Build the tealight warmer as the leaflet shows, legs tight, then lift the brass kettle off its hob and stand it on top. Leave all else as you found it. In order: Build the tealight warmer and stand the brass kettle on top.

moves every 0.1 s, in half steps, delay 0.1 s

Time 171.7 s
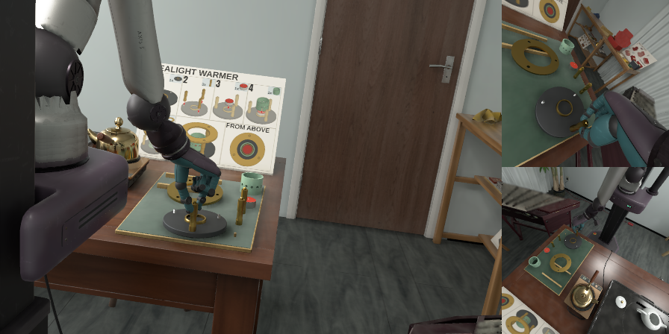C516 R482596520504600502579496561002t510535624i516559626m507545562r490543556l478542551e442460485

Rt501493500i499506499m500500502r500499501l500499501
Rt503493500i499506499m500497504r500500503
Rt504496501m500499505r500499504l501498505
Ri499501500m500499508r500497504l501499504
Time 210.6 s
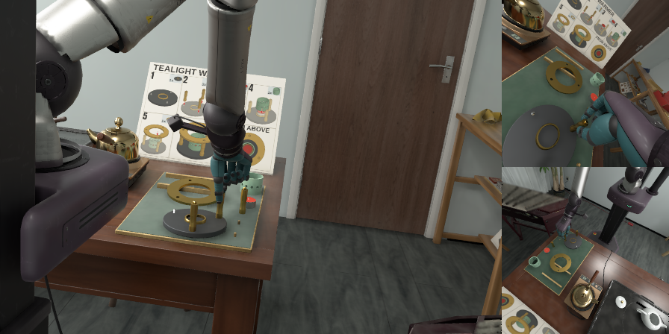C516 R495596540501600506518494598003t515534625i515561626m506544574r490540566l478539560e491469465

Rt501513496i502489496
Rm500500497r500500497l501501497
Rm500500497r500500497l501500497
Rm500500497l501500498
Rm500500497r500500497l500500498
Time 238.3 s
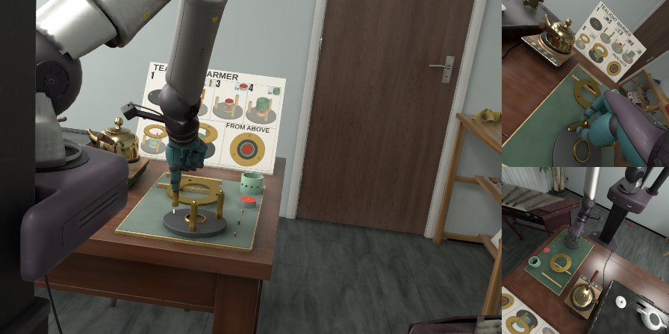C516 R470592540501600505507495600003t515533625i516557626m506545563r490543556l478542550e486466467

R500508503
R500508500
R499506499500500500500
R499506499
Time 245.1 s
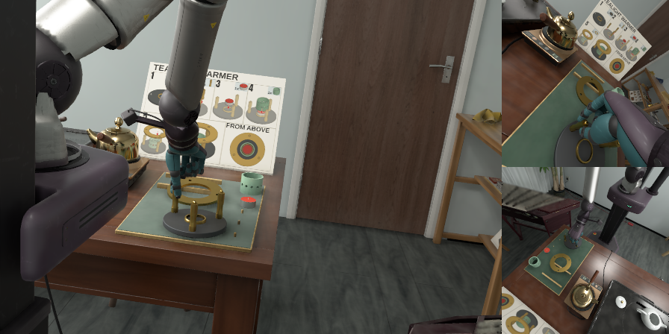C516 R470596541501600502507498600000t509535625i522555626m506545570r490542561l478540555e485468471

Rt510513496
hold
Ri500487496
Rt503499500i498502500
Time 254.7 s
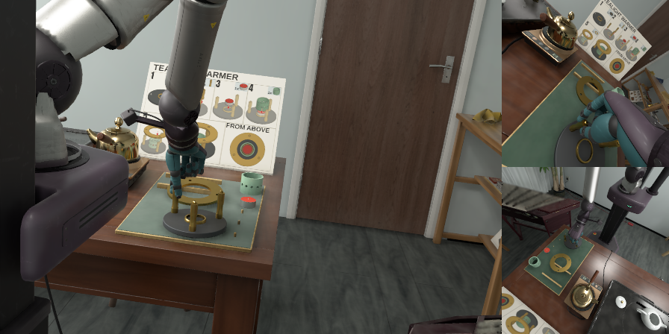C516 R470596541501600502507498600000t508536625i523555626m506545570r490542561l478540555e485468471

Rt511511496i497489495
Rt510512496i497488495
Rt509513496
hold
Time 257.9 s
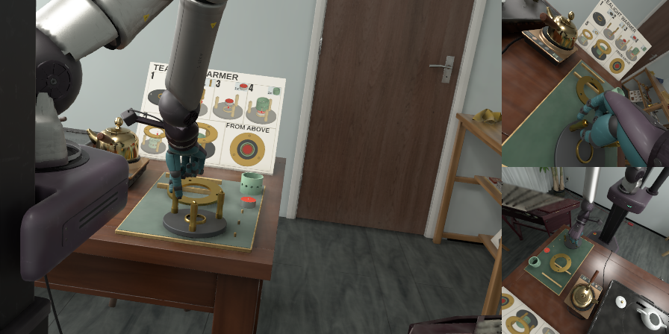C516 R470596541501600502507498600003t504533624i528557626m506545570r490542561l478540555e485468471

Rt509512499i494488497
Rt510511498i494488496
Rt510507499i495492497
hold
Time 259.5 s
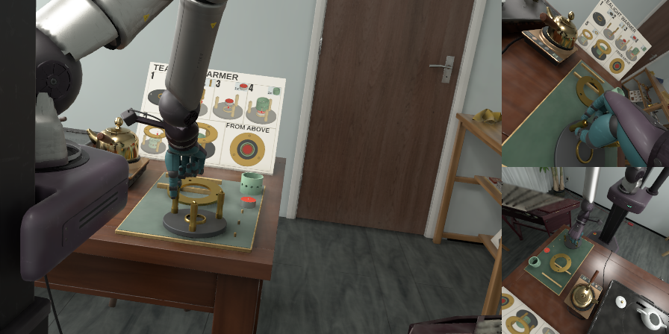C516 R470596541501600502507498600009t517529625i516561626m506545570r490542561l478540555e485468471

Rt487505500i512495500
Rt492507500i508493500
Rt499508499i501492499
Rt507511499i495489497
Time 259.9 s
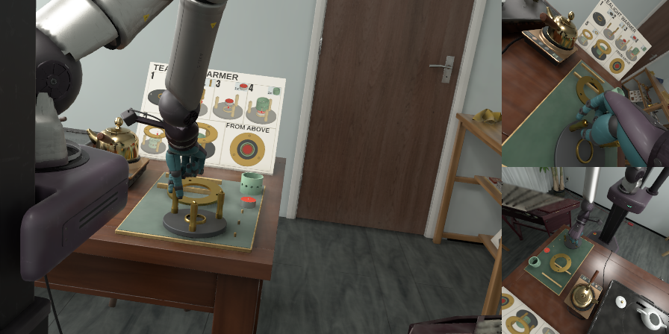C516 R470596541501600502507498600001t504534625i528556626m506545570r490542561l478540555e485468471

Rt510512498i493488496
Rt511507499i496492497
Ri497492497
Rt511508498i497492496
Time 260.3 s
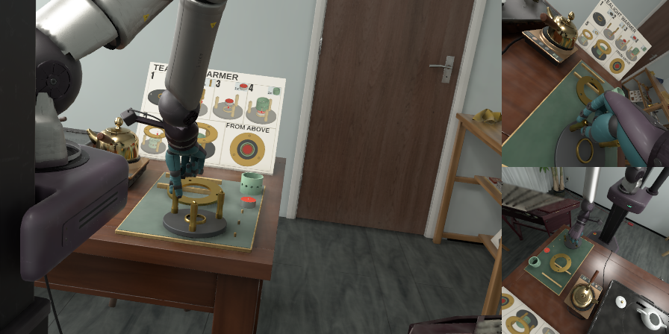C516 R470596541501600502507498600000t507537625i525553626m506545570r490542561l478540555e485468471

Rt511509497i496492496
Ri495491496
Rt511511496
Ri496489495
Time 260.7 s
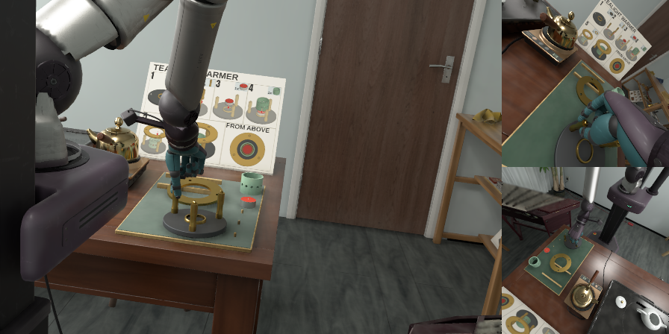C516 R470596541501600502507498600001t510535625i521556626m506545570r490542561l478540555e485468471

Rt510513496
Ri499487496
Rt504499500i498501500
Rt503496500i499504500
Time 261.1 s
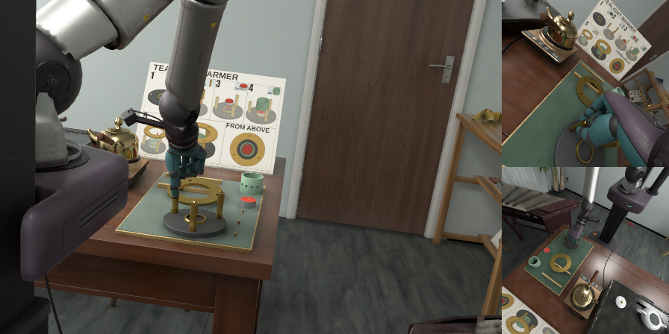C516 R471596541501600502507498600003t516533625i516558626m506545570r490542561l478540555e485468471

Rt501496499i499504499
Rt497497499i503503499
Rt491500500i508500500
Rt487504500i511496500
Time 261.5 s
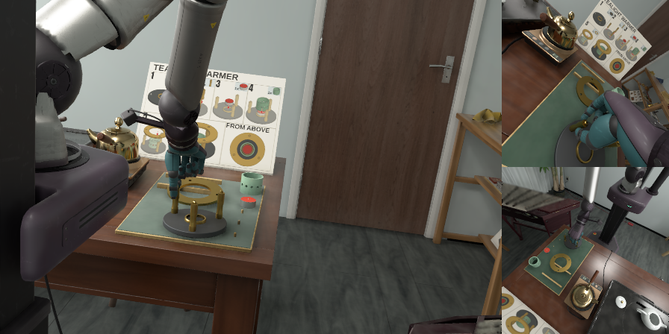C516 R470596541501600502507498600008t517529624i516561626m506545570r490542561l478540555e485468471

Rt489506500i510494500
Rt496508500i504493500
Rt504510499i497491498
Rt509512498i493487496
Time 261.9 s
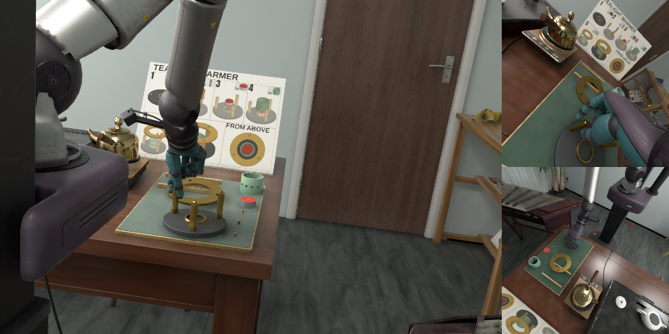C516 R470596541501600502507498600000t504536625i528555626m506545570r490542561l478540555e485468471

Rt511507499i494491497
hold
Rt510506499i497492497
Rt510508498
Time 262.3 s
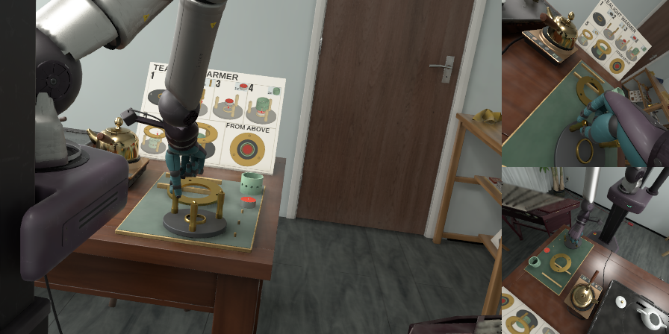C516 R470596541501600502507498600000t508537625i523554626m506545570r490542561l478540555e485468471

Rt510509497i497491496
Rt510510496i495490495
Rt510511496
hold
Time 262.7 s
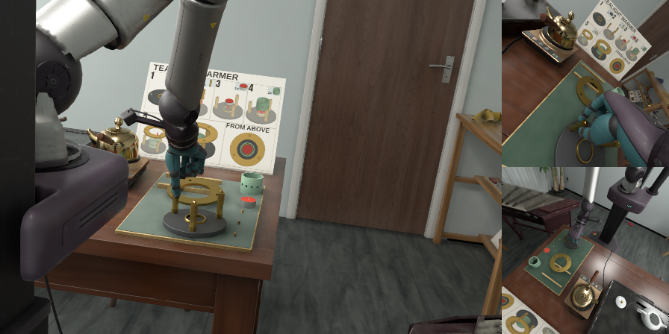C516 R470596541501600502507498600001t512534625i519556626m506545570r490542561l478540555e485468471

Rt508513496i500487496
Rt503513496i501487496
Rt502507497i500493497
Rt502499499i499501499
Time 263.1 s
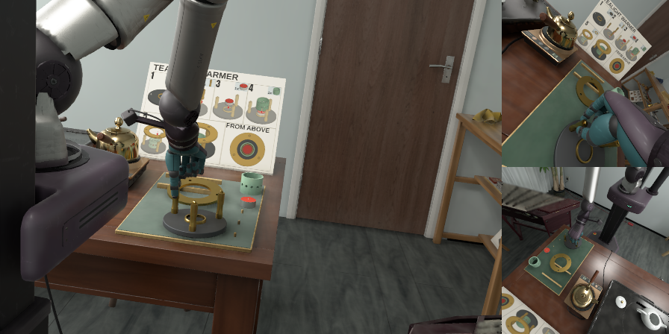C516 R471596541501600502507498600003t516533625i517558627m506545570r490542561l478540555e485468471

Rt503495500i499504500
Rt502496500
Rt500497500
Rt498499500i501501500
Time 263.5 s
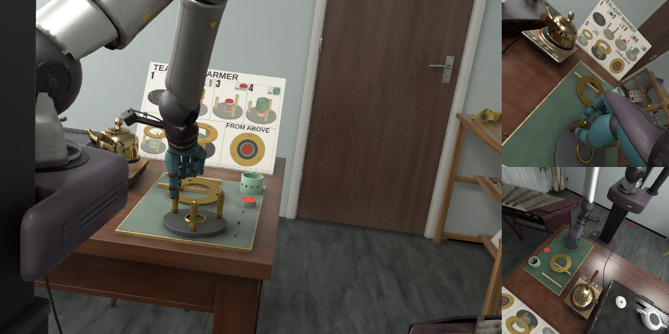C516 R470596541501600502507498600009t518529625i515561626m506545570r490542561l478540555e485468471

hold
Rt500501500i500501500
Rt499501500i499502500m500500502r500500502l500500501
Ri499502499l501499504
Rt499503500i500498499m500499504r500498504l501499504
Rt499506500i500493500
Ri500495500r500499502
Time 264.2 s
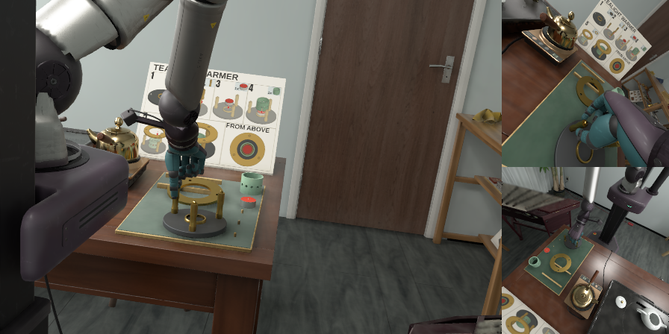C516 R470596541501600502507498600008t516530625i516562625m506545573r490541564l479539559e485468471

Ri501494500
Rt500504498i501495498m500500499
Rt501509497i502491497m500500497r500500498l500500498
Rt501513496i502488495r500500497
Rm500500497r500500497l501500497
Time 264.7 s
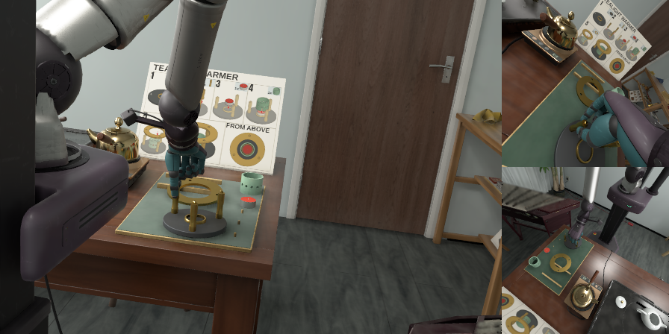C516 R470596541501600502507498600003t515533624i516558626m506544573r490540565l479539558e485468471

Rm500500497r500500497
Ri502488496m500500497r500500497l501501498
Rm500500497r500500497l501500498
Rm500500497r500500497l500500498
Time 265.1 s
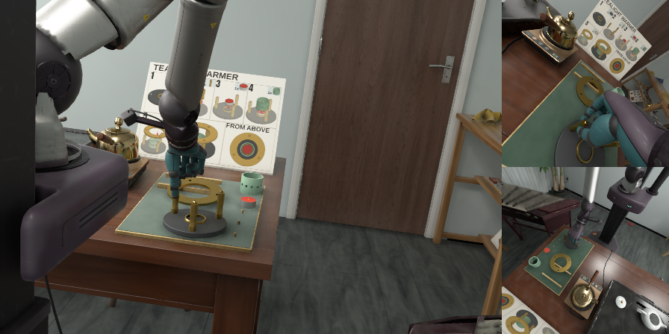C516 R470596541501600502507498600002t515534624i516558626m507544569r490540561l479540556e485468471

hold
Rm500500497r500501497l500500498
hold
Rm500500497l500501498
hold
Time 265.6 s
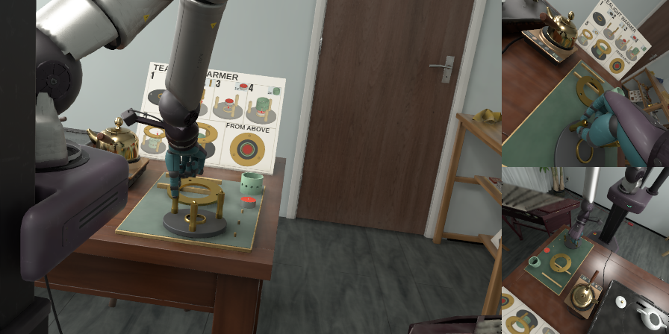C516 R470596541501600502507498600002t515534624i516558626m507544565r490541557l479540553e485468471

Rm500501498r499501499
hold
Rt502512496r500502499l500501499
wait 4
R497498500
hold
hold
hold
Rt501503499i501497499m500500501r500500501l500500501
Rt500495500i500505500m500500502r500499502l500499502
Rt498496500i502505500m500500503r500499503
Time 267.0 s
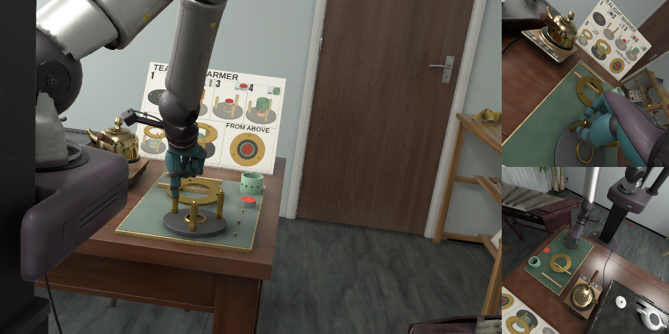C516 R470596541501600502507498600004t515533624i517558626m507545563r490543556l478542551e485468471

Rt494498500i506502500m500500503l501499502
Rt490503500i509498500r500500502
Rt489506500i509495500m500500502l501500502
Rt494507500i505494500r500500501
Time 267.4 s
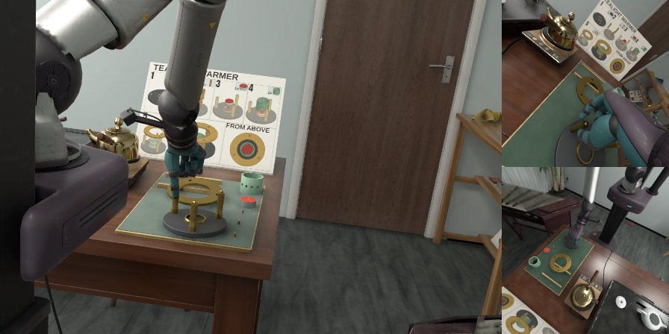C516 R470596541501600502507498600008t509530624i523561626m507545566r490542559l479540553e485468471

Rt502509500i500492499r500500501l500500501
Rt509511499i495488497m500500501
Rt511512498i494488496r500500501
Rt511507499i496493498
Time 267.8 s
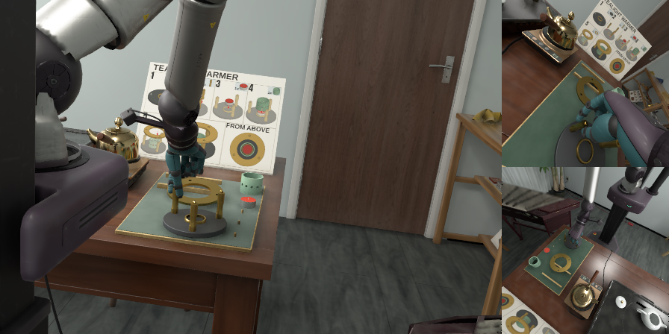C516 R470596541501600502507498600000t505538625i526552625m507545568r491542560l479540555e485468471

Rt511507498i496493497m500500501l500500501
hold
Rt511509497i496492496
Rt511511496i496492496
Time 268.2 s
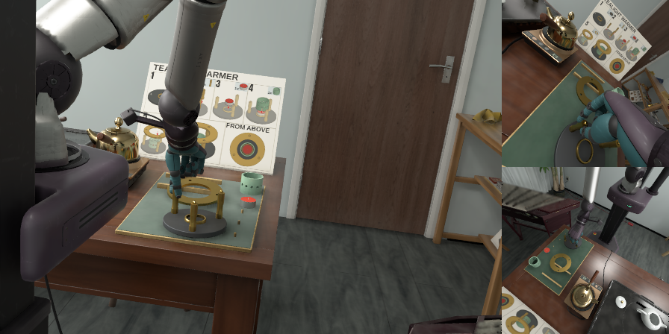C516 R470596541501600502507498600000t508535625i524553626m507545569r491542561l478540556e485468471

Rt511512496i496491496r500500501
Ri496490496
Rt509514496i498489496
Rt508515495
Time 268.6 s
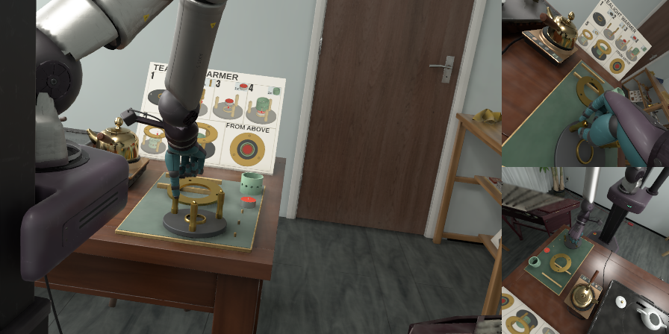C516 R470596541501600502507498600003t512533625i518556626m507545569r491542562l478540556e485468471

Rt504500499i500503500
Rt503496499i499505500
Rt501496500i499505500
Rt496498500i503503500
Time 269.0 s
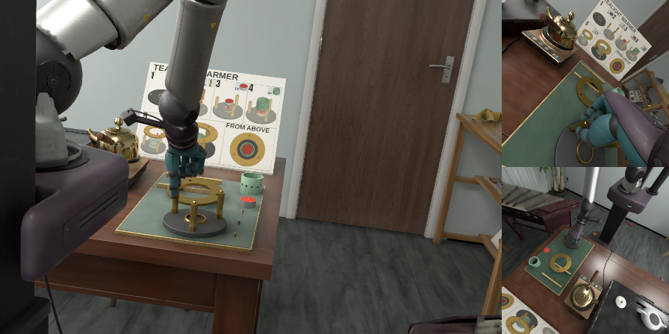C516 R470596541501600502507498600006t517531624i516559626m507545569r491542562l478540556e485468471

Rt490501500i509500500
Rt487505500i512496500
Rt490507500i509494500
Rt498508500i503492499
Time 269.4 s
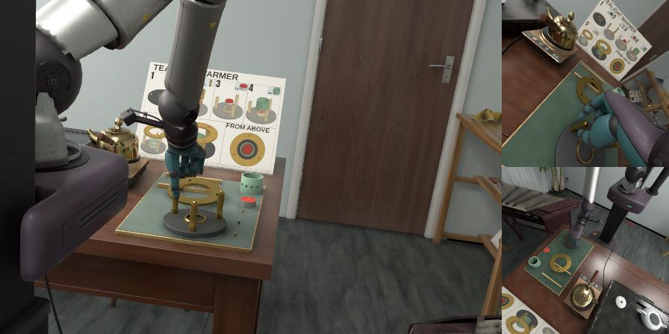C516 R470596541501600502507498600007t508531625i524561626m507545569r491542562l478540556e485468471

Rt506510499i496489498
Rt510512498i494487496
Rt511508498i495492497
hold
